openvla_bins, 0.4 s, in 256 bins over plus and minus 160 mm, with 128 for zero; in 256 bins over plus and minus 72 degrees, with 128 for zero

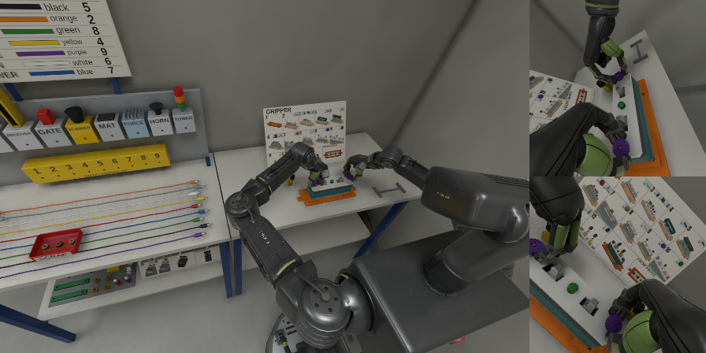R 373 -1 1028, -4 68 73, -42 -67 61, 19, tips 15 29 124, 24 63 125, 7 63 125, -10 40 59, -21 40 53. L 209 26 985, -7 70 71, -81 38 -45, 19, tips 15 -29 125, 24 -63 125, 6 -64 125, -9 -40 58, -21 -40 53. Base. Camera 815, 7 -69 -72

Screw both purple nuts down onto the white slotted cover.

128 128 127 125 159 162 15 127 119 131 129 133 129 128 132 129 128 128 128 128 128 127 128 128 129 126 160 161 15 129 138 131 129 124 129 128 124 129 128 128 127 128 128 127 128 128 128
